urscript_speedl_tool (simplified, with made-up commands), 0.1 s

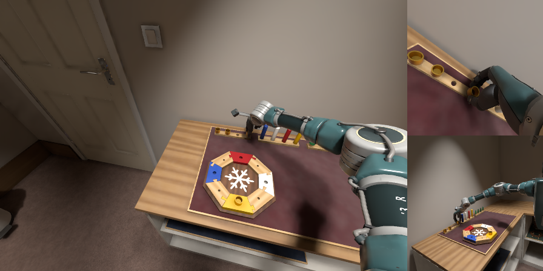R 230 551 588, 1 100 -1, 22 0 98, 20, tips 15 28 124, 24 63 125, 6 64 126, -9 40 59, -21 40 54. Base. Camera 608, 0 70 72, 100 0 0

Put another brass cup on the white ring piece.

speedl(in_tool([-0.047, -0.172, -0.120, 0.00, 0.00, 0.00]), a=5)
rq_move(242)
set_thumb([0.000, 0.000, 0.000])
set_index([0.000, 0.000, 0.000])
set_middle([0.000, 0.000, 0.000])
set_ring([0.000, 0.000, 0.000])
set_little([0.000, 0.000, 0.000])
set_base([0.000, 0.000, 0.00])
